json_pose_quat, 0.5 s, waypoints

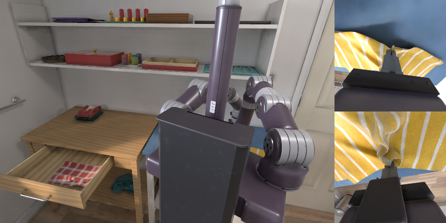R 472 18 839, 16 8 -98, 31 -95 -3, 3. L 590 58 882, 3 2 -100, 38 -92 0, 2. Base. Camera -505 -138 1537, 76 50 -42, 55 -84 1
{"right": {"position": [0.472, 0.018, 0.839], "rotation": [0.027, -0.984, -0.153, -0.088], "gripper": 0.003}, "left": {"position": [0.590, 0.058, 0.882], "rotation": [0.005, -0.981, -0.194, -0.017], "gripper": 0.002}, "base": [0.000, 0.000, 0.000]}

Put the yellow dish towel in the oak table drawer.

{"right": {"position": [0.471, 0.017, 0.851], "rotation": [0.028, -0.984, -0.154, -0.089], "gripper": 0.000}, "left": {"position": [0.589, 0.058, 0.883], "rotation": [0.004, -0.981, -0.194, -0.021], "gripper": 0.000}}
